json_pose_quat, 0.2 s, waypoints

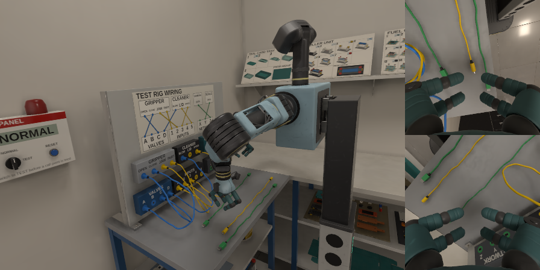R 373 -79 183, 2 1 -100, 64 77 2, 24, tips 19 -20 109, 19 20 109, -19 20 109, -19 -20 109. L 253 293 105, 0 0 -100, -97 23 0, 24, tips 19 20 109, 19 -20 109, -19 -20 109, -19 20 110. Base. Camera -185 959 602, 60 -76 -23, -79 -60 -8
{"right": {"position": [0.373, -0.079, 0.183], "rotation": [0.007, 0.340, 0.940, 0.007], "gripper": 0.024, "thumb": [0.019, -0.020, 0.109], "index": [0.019, 0.020, 0.109], "middle": [-0.019, 0.020, 0.109], "ring": [-0.019, -0.020, 0.109]}, "left": {"position": [0.253, 0.293, 0.105], "rotation": [0.001, 0.619, -0.785, 0.000], "gripper": 0.024, "thumb": [0.019, 0.020, 0.109], "index": [0.019, -0.020, 0.109], "middle": [-0.019, -0.020, 0.109], "ring": [-0.019, 0.020, 0.110]}, "base": [0.000, 0.000, 0.000]}

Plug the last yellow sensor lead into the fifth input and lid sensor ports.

{"right": {"position": [0.344, -0.119, 0.159], "rotation": [0.003, 0.440, 0.898, 0.003], "index": [0.019, 0.021, 0.109], "ring": [-0.019, -0.021, 0.109]}, "left": {"position": [0.257, 0.292, 0.101], "rotation": [0.002, 0.691, -0.722, 0.000]}}
